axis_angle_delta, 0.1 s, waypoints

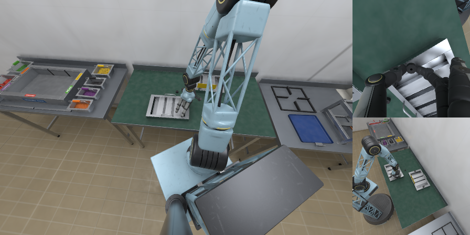R 477 -165 67, -1 0 -100, -40 92 0, 21, tips 0 -23 175, 30 106 172, 0 21 177, -30 99 175. Base. Camera 0 173 836, 46 -23 -86, -44 -90 0

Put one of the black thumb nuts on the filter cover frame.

position: 0.1 0.1 -0.3; rotation: 0.00 0.00 -1.00 6.5; gripper: 0.6; thumb: 0.0 1.1 -0.4; index: 0.0 0.2 -0.1; middle: 0.0 -1.9 -0.7; ring: 0.0 0.0 0.0
base: 0.0 0.0 -0.1
